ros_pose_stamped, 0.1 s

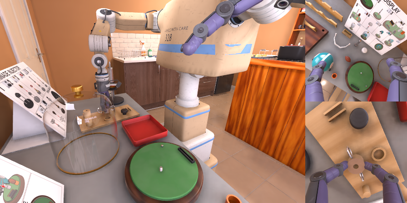R 401 -164 829, 0 0 -100, 47 88 0, 28, tips 0 -23 145, 0 22 145. L 345 437 1114, 55 3 -83, 54 -78 33, 126, tips 0 75 146, 0 -74 147. Base. Camera 520 516 1139, -46 -80 -39, -87 50 1
right_pose: {position: {x: 0.4013, y: -0.1643, z: 0.8290}, orientation: {x: -0.242, y: -0.970, z: 0.000, w: 0.001}}
right_gripper: {position: 0.0282}
right_thumb: {thumb_x: 0.0000, thumb_y: -0.0231, thumb_z: 0.1447}
right_index: {index_x: 0.0000, index_y: 0.0217, index_z: 0.1452}
left_pose: {position: {x: 0.3450, y: 0.4366, z: 1.1135}, orientation: {x: 0.901, y: 0.323, z: 0.278, w: 0.082}}
left_gripper: {position: 0.1261}
left_thumb: {thumb_x: 0.0000, thumb_y: 0.0746, thumb_z: 0.1460}
left_index: {index_x: 0.0000, index_y: -0.0741, index_z: 0.1465}
base: {forward: 0.0000, left: 0.0000, turn_left: 0.000}

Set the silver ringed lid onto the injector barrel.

right_pose: {position: {x: 0.3994, y: -0.1676, z: 0.8522}, orientation: {x: -0.166, y: -0.986, z: 0.000, w: 0.001}}
right_gripper: {position: 0.0133}
right_thumb: {thumb_x: 0.0000, thumb_y: 0.0065, thumb_z: 0.1308}
right_index: {index_x: 0.0000, index_y: -0.0203, index_z: 0.1212}
left_pose: {position: {x: 0.3449, y: 0.4367, z: 1.1135}, orientation: {x: 0.901, y: 0.323, z: 0.278, w: 0.082}}
base: {forward: 0.0001, left: 0.0002, turn_left: 0.000}
